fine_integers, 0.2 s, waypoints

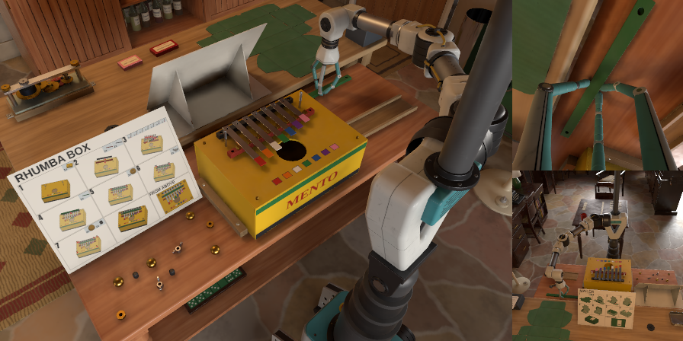R 661 -482 772, 0 0 -100, -100 9 0, 19, tips 0 -24 200, 7 8 198, -9 9 197. Base. Camera -116 549 1759, 49 -44 -76, -66 -75 0
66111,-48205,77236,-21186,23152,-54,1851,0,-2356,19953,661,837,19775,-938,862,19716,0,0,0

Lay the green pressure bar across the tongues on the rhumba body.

66109,-48196,77264,-21187,23150,-56,109,0,-641,19393,-538,-425,19138,35,-104,19235,7,4,1
